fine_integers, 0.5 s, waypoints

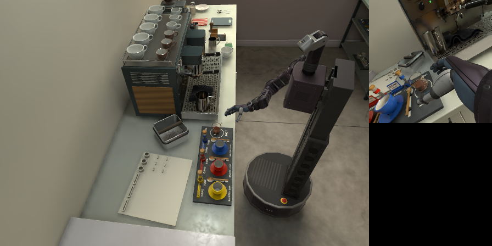R 389 143 69, 31 87 -39, 94 -34 0, 76, tips 12 -5 105, 17 83 105, 4 84 106, -10 84 102, -24 84 88. Base. Camera 139 1193 1208, 33 -59 -74, -91 -41 -8
38881,14339,6893,-17980,-12562,-11866,7561,1231,-463,10462,1717,8339,10508,366,8377,10559,-1033,8422,10242,-2354,8381,8804,0,0,0

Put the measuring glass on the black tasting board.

36202,12835,10512,-17082,-14609,-9533,7618,1219,-464,10460,1706,8359,10593,369,8390,10559,-1029,8440,10239,-2345,8349,8790,-6,12,0
